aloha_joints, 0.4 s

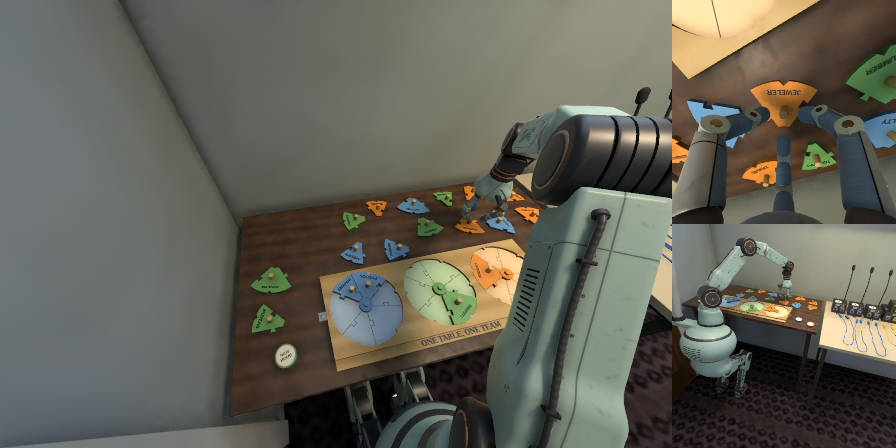R joints 38 32 77 9 62 -76, 450 -354 838, 0 0 -100, 83 56 0, 38, tips 0 -27 146, 23 14 147, -24 13 147. Torso joints 121. Base. Head -13 50. Camera 65 193 1367, 63 -14 -76, -22 -98 0
[0.670, 0.560, 1.340, 0.148, 1.076, -1.327, 0.27, 0.000, -0.027, 0.146, 0.023, 0.014, 0.147, -0.024, 0.013, 0.147, 0.121, 0.000, 0.000, 0.000, -0.222, 0.865]

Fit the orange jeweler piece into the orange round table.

[0.669, 0.572, 1.339, 0.149, 1.065, -1.329, 0.19, 0.000, -0.023, 0.146, 0.019, 0.011, 0.147, -0.019, 0.011, 0.147, 0.121, 0.000, 0.000, 0.000, -0.222, 0.865]
